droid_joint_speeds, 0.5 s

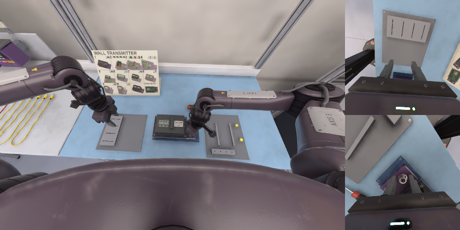R joints 75 37 -104 111 -73 -20 115, 364 -118 62, 0 0 -100, -75 67 0, 34. L joints 107 69 -116 123 -78 0 53, 384 289 185, 0 -1 -100, 100 1 0, 50. Torso joints 864. Base. Head 0 60. Camera 122 1 692, 49 0 -87, 0 -100 0

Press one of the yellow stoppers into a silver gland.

[0.65, 0.26, -0.28, 0.41, 0.02, 0.39, 0.14, 0.72, -0.01, 0.00, 0.01, 0.00, 0.00, 0.00, 0.01, 0.55, 0.000, 0.000, 0.000, 0.000, 0.00, 0.00]
